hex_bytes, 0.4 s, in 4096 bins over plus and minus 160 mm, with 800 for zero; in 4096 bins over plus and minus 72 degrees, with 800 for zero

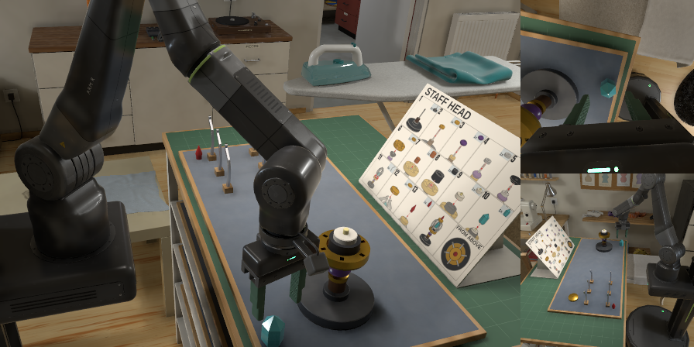R 52 575 594, 0 100 0, -83 0 -56, 62. Base. Camera 1539, 2 50 87, 100 -4 0

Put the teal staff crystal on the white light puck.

7FA8048488008008006EE800800800
